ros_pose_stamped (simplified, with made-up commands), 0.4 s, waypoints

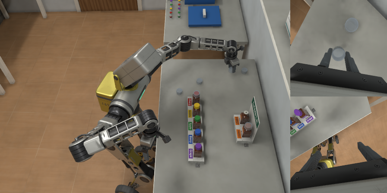R 281 -290 326, 0 0 -100, 0 -100 0, 110. L 496 588 47, 13 11 -98, 64 -76 0, 38. Base. Camera 588 -893 1469, -30 58 -76, 92 37 -8
right_pose: {position: {x: 0.2807, y: -0.2903, z: 0.3256}, orientation: {x: -1.000, y: 0.000, z: 0.000, w: 0.000}}
right_gripper: {position: 0.1100}
left_pose: {position: {x: 0.4959, y: 0.5878, z: 0.0471}, orientation: {x: -0.936, y: -0.342, z: -0.082, w: 0.031}}
left_gripper: {position: 0.0379}
base: {forward: 0.0000, left: 0.0000, turn_left: 0.000}

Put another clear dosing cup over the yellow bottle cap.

left_pose: {position: {x: 0.4531, y: 0.4365, z: 0.0936}, orientation: {x: -0.936, y: -0.342, z: -0.081, w: 0.030}}
left_gripper: {position: 0.0350}
